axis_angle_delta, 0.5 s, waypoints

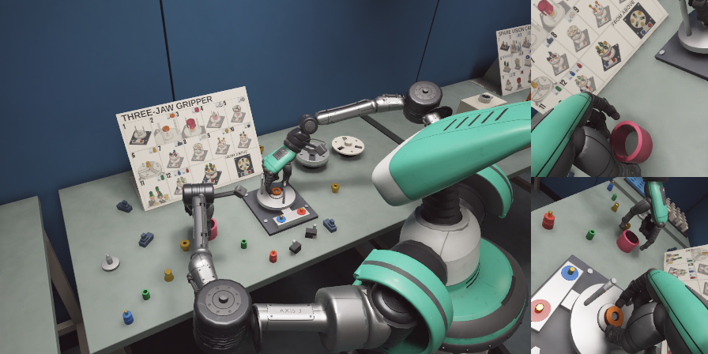R 551 -68 62, -1 2 -100, 37 93 1, 16, tips 15 26 124, 15 68 125, 6 45 63, -10 43 56, -22 42 50. L 620 164 48, -1 0 -100, -80 60 0, 48, tips 15 -4 125, 15 -90 126, 6 -44 74, -10 -40 66, -21 -39 60. Base. Camera -3 677 840, 49 -61 -62, -77 -64 2

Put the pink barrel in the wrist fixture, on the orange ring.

right position: -0.1 0.0 3.2; rotation: 0.08 -0.72 -0.69 0.7; gripper: 2.1; thumb: 0.0 -0.4 0.0; index: 0.0 0.2 0.0; middle: 0.0 -0.2 0.5; ring: 0.0 -0.3 0.4; little: 0.0 -0.1 0.3
left position: 0.0 0.0 -0.7; rotation: -0.55 -0.84 0.04 0.8; gripper: 3.8; thumb: 0.0 -0.6 0.0; index: 0.0 0.8 0.0; middle: 0.0 0.0 0.1; ring: 0.0 0.1 0.0; little: 0.0 0.0 0.0
